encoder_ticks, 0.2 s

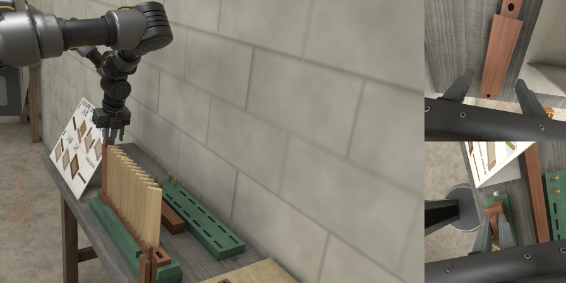R joints 100 -10 -121 106 -41 -2 -81, 370 93 262, -6 25 -97, 97 24 0, 12. L joints 72 57 -121 74 -46 -2 -150, 439 565 86, -2 8 -100, -99 -17 0, 72. Torso joints 917. Base. Camera 214 -1238 790, 34 87 -35, 94 -33 10
3181,1934,668,3252,1581,2026,1131,12,2872,2699,673,2890,1523,2024,341,72,917,0,0,2048

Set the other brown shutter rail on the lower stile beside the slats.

3178,1933,665,3250,1581,2022,1129,0,2871,2698,673,2888,1523,2026,340,72,917,0,0,2048
